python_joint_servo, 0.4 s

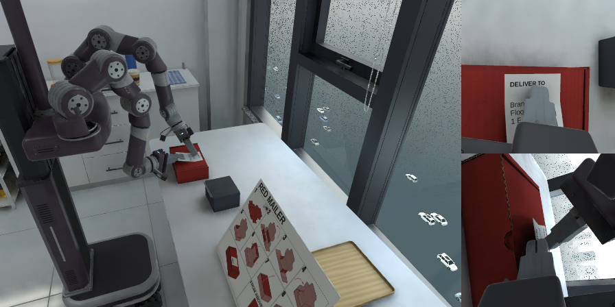R joints -26 61 79 59 -3 -97 -84, 392 -15 86, 85 47 -21, 24 0 97, 0. L joints -17 48 45 80 -40 -29 51, 475 -6 86, 38 -43 -82, -19 -90 39, 0. Torso joints 796. Base. Camera 226 -1199 838, 29 80 -53, 94 -33 1
right.servo_j([-0.450, 1.073, 1.377, 1.033, -0.054, -1.697, -1.469])
right.gripper.move(0.000)
left.servo_j([-0.288, 0.842, 0.778, 1.393, -0.690, -0.507, 0.890])
left.gripper.move(0.000)
torso.move(0.796)
base.move(0.000, 0.000, 0.000)

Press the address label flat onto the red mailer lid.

right.servo_j([-0.453, 1.065, 1.381, 1.040, -0.052, -1.698, -1.467])
right.gripper.move(0.015)
left.servo_j([-0.290, 0.847, 0.778, 1.389, -0.689, -0.504, 0.890])
